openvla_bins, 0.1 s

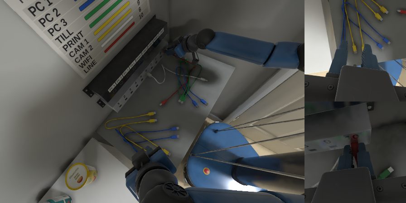R 89 -264 727, -53 -9 84, 57 -77 27, 13. L -21 152 386, -18 4 98, 79 -59 17, 28. Base. Camera 1464, -13 -42 -90

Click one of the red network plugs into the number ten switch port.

128 128 128 128 128 128 76 128 128 128 128 128 128 76 128 128 128
